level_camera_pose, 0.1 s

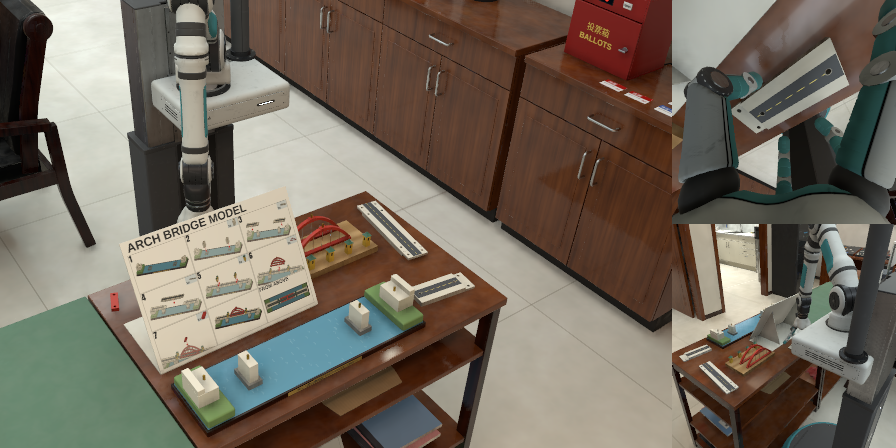R -278 1268 1610, 0 100 0, -57 0 82, 88, tips 0 -52 147, 113 -36 129, 30 42 147, -30 42 147, -113 -37 129. Base. Camera 1310, 3 58 81, 100 -5 0
R430817653500600500443500582088t500500500i500500500m500500500r500500500l500500500 B500500500

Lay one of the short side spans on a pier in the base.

R431818652500600499443501582088t500501500l499500499
